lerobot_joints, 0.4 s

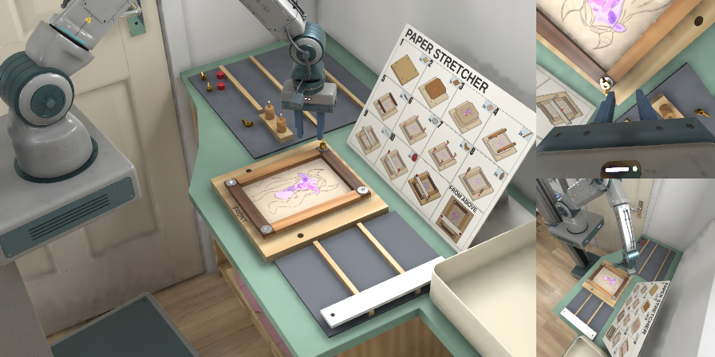R joints -2 51 -26 98 33 39 96, 572 -153 64, -1 0 -100, -66 75 0, 34. Torso joints 577. Base. Camera -225 -1227 1065, 41 65 -64, 81 -58 -7
{"j1.pos": -2.2, "j2.pos": 51.2, "j3.pos": -26.3, "j4.pos": 97.8, "j5.pos": 33.1, "j6.pos": 39.3, "j7.pos": 96.4, "grip.pos": 31, "t1.pos": 577.0, "forward.pos": 0.0, "left.pos": 0.0, "turn_left.pos": 0.0}

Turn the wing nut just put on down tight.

{"j1.pos": 1.8, "j2.pos": 52.0, "j3.pos": -26.2, "j4.pos": 95.7, "j5.pos": 32.8, "j6.pos": 40.3, "j7.pos": 93.5, "grip.pos": 31, "t1.pos": 577.0, "forward.pos": 0.0, "left.pos": 0.0, "turn_left.pos": 0.1}
